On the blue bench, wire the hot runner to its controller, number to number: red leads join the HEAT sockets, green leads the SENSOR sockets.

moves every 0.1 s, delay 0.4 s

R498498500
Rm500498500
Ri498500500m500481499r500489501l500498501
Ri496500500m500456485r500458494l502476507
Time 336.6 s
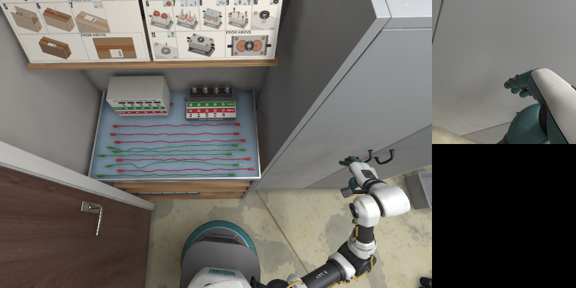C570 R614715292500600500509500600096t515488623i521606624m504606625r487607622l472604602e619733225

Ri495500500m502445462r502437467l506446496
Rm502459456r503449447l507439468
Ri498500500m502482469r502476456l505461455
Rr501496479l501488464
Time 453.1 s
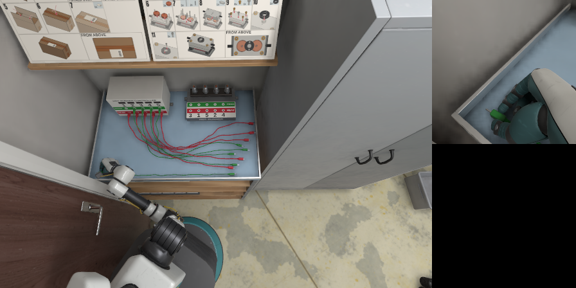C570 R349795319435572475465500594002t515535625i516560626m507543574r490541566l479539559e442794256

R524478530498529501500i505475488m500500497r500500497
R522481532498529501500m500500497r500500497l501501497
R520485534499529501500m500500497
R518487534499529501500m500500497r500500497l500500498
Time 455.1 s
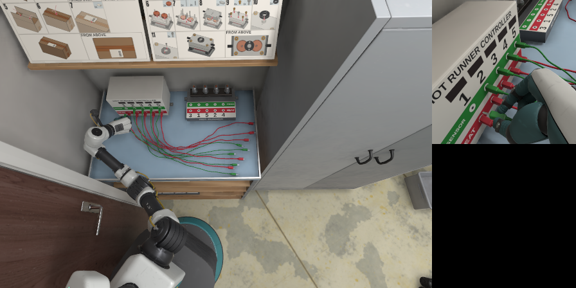C570 R377774386480570568598510519000t515537624i516557625m507545563r490542556l478541551e411763291

hold
hold
hold
R501497498
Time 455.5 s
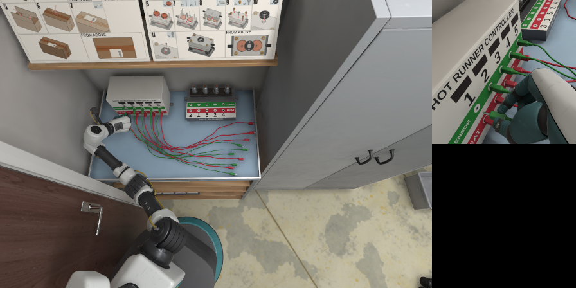C570 R377775388481570569598510518000t515537624i516557625m507545563r490542556l478541551e410761291

hold
R501498498
hold
hold
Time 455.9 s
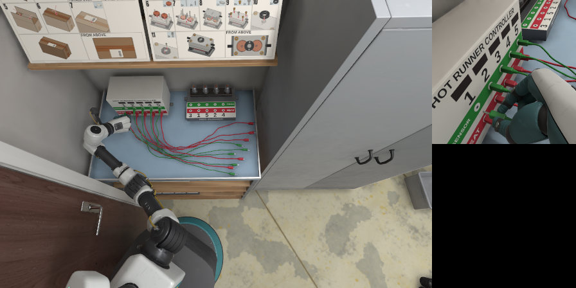C570 R376775388481570569598510518000t516538624i516558625m507545562r490543556l478542551e410761291

hold
R499497501497505500500
R499496504494510500500
R498496505t504525488
R500498504498503500500
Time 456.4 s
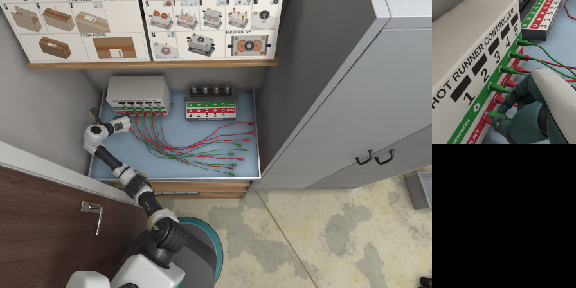C570 R377775388481570568598510518000t516538624i516558625m507545562r490543556l478542551e410762291

R501498504
R501497505
R500498504
R500498503
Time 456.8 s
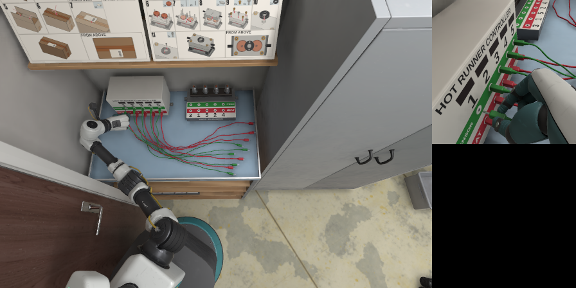C570 R376775390487574566599510508000t516538624i516558625m507545562r490543556l478542551e406754294

hold
hold
hold
R500498502t504528487i505472486
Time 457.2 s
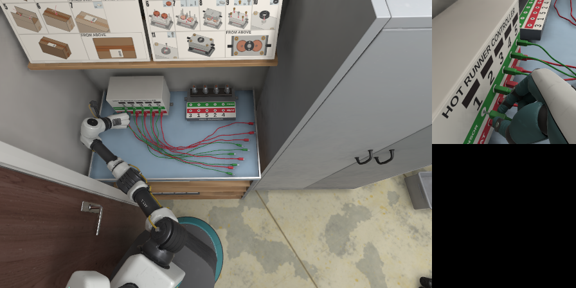C570 R376775392487574566599511508000t516538623i516558625m507545562r490543556l478542551e405751296

R500498503t505530485i506470484
R500498504
R499498504i506469483
R499498504
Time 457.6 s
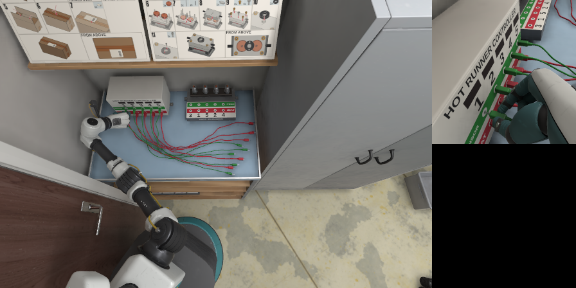C570 R376775392487574566599511508000t516538623i516558625m507545562r490543556l478542551e405750296

R499498504t506530485
R499499506
R499498507
R499498507
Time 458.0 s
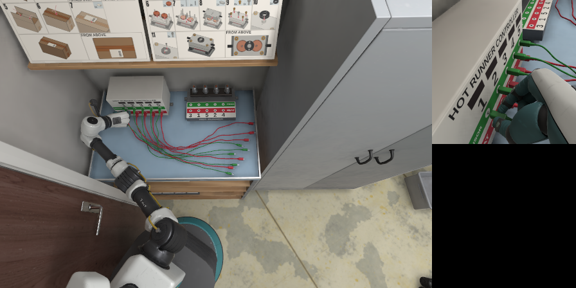C570 R376775394487574566599510508000t515538623i516558625m507545562r490543556l478542551e404748297

R499499505
R499499505
hold
hold
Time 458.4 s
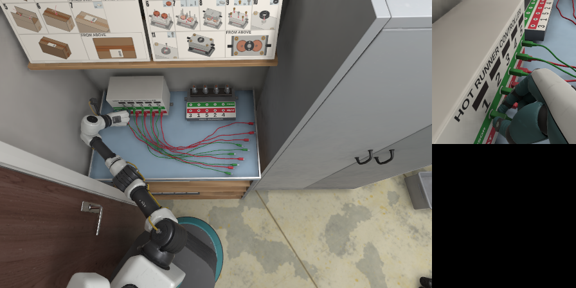C570 R376775395487574566599510507000t515538623i516558625m507545562r490543556l478542551e403745298

R500498500t505523490i505476489
R500498496500500500500t502508497i502491497
R500497496t500499500i500501500
R500494496t499497500i499503500
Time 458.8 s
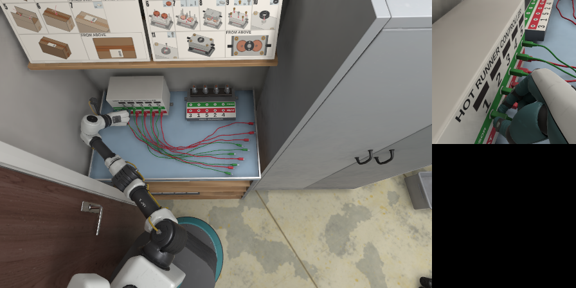C570 R376775395487575565599510507000t515538623i516558625m507545562r490543556l478542551e403744298

R501486494499496498500t499495500i499504500
R502477491498492495500t500493500i500505500m500499505r500499502l501498502
R504467487496487492500t500494501i500504500m500499504r500498506l500499503
R505461484495484489500i500502500m500499507r500499504l501498506
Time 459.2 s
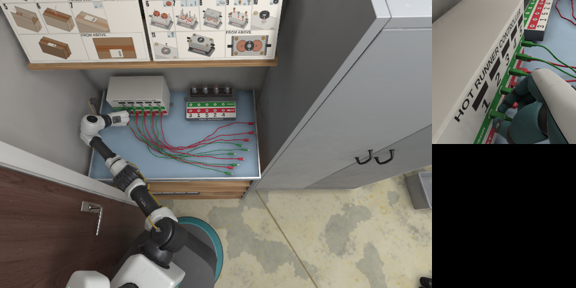C570 R376775395487575565599510507001t515537623i516560625m507545562r490543556l478542551e404746298

R507460482494481486500r500499503l500499504
R508465481494479484500r500500502
R511472481493479483500m499500502l500500502
R512476480494479482500m499500502r500500502
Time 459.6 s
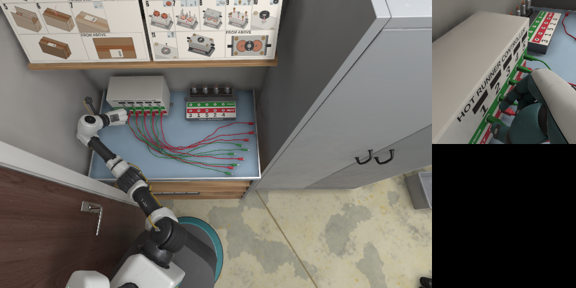C570 R377765391485578560598503520010t515530624i515565625m507544566r490541560l478540553e405750296

R514481478494478481500m500500502r500500502
R516486476494477481500m500500502r500500502l501500501
R519490474495477480500m500500502r500500502l501500501
R521493473495478479500m500500502
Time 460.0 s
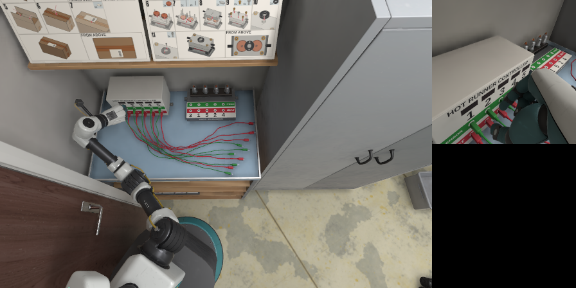C570 R380753383488587549587486547011t515529624i515565625m506543571r490541562l478539557e408756295

R524495470496479478500l500500501
R526494469496479479500r500499501
R528494467497479478500
R528492466498480478500
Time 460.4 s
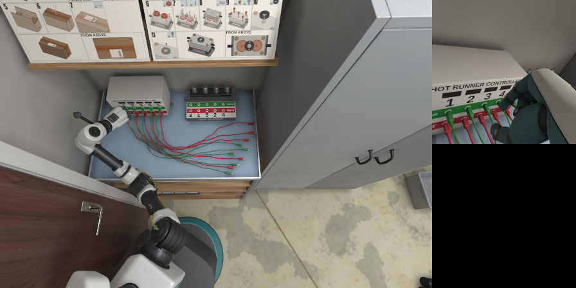C570 R388748374498592539561470573011t515529624i515565625m506543573r490541565l479539559e413763293

R523493472498484482500
R517493479499489488500
R509496489499495494500
hold
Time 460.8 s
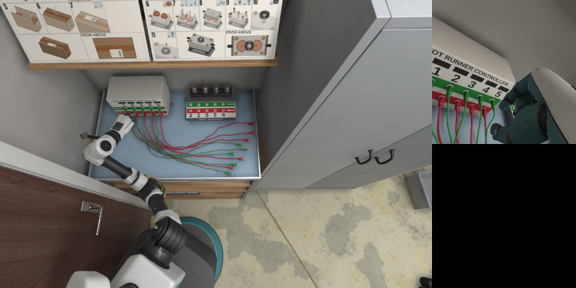C570 R399747361515592537526460588011t515529624i515565625m507543574r490540566l479539560e422772289

R500498499500500499500
hold
R500498498500500500500
B500500497
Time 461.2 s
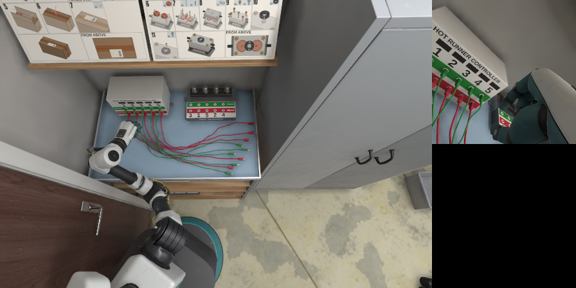C570 R405745354523589538509459591011t515529624i515565625m507543574r490540566l479539560e426777287

B501500490
B501499479
B502498467
B502498455
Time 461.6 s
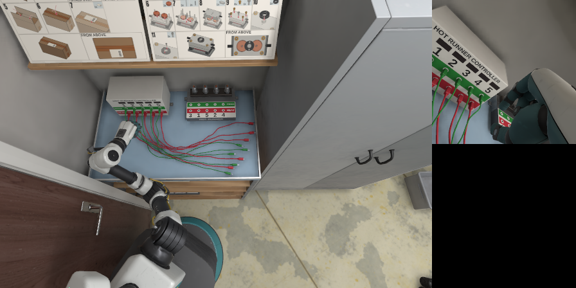C570 R405745354524589538508459591011t515529624i515565625m507543574r490540566l479539560e426777287

B503498446
B503498438
B504497430
B504497426
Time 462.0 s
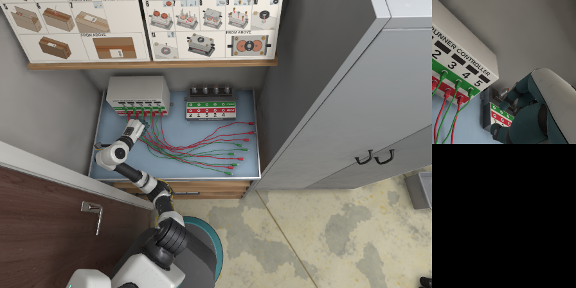C570 R416745357526589536515459590011t515529624i515565625m507543574r490540566l479539560e431777288

B505497422
B504497420
B504497420
B504497423
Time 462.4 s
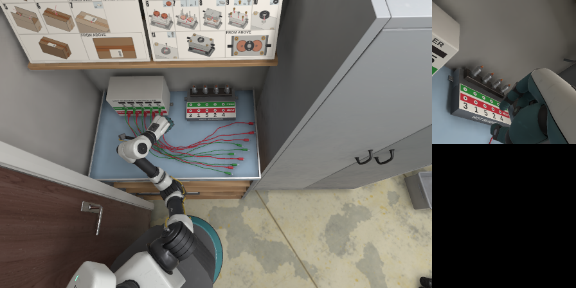C570 R445745359533589530532459586011t515529624i515565625m507543574r490540566l479539560e445777289

B504497425
B504497430
B504497437
B503498446
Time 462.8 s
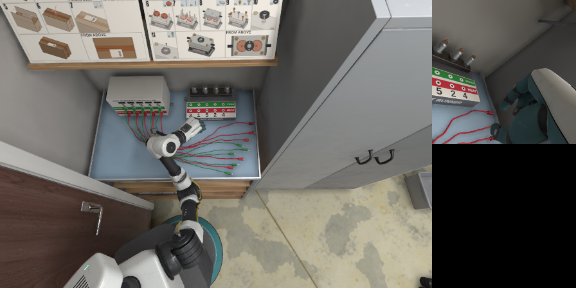C570 R481745355539589522551459576011t515529624i515565625m507543574r490540566l479539560e465777286

B502498456
B502499465
B502499477
B501500489
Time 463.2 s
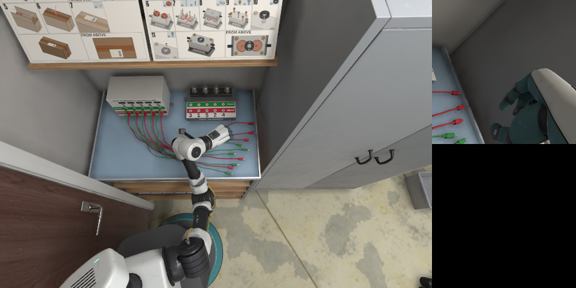C570 R510745345542589514565459564011t515529624i515565625m507543574r490540566l479539560e481777280

hold
hold
hold
hold
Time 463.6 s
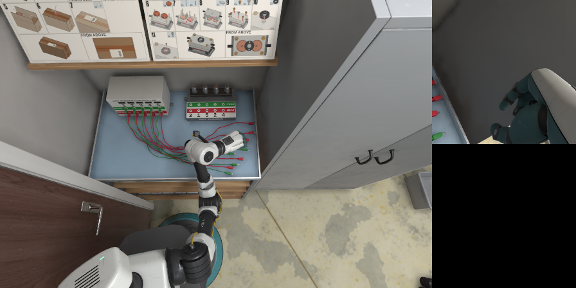C570 R522745338544589510571459558011t515529624i515565625m507543574r490540566l479539560e488777276

R498502500496497498500
R496507501492493496500
R493516502487488493500
R490523503483485491500
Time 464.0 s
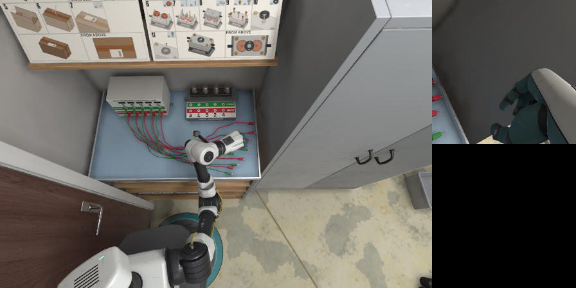C570 R522745338544589510571459558011t515529624i515565625m507543574r490540566l479539560e489777276

R488529504480483489500
R488532504480483489500
R489536504480483490500
R489539504481483490500
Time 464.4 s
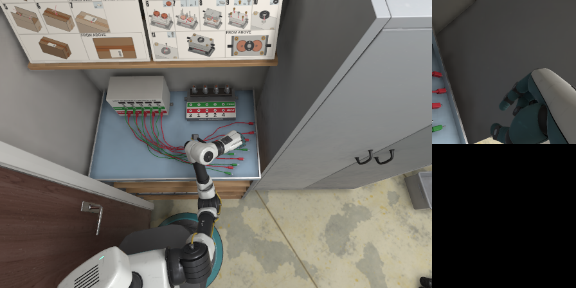C570 R521750339549587503560463571011t515529624i515565625m507543574r490540566l479539560e487778274

R489542504481483490500
R490543503481484490500
R493537501486488493500
R496525500492493496500
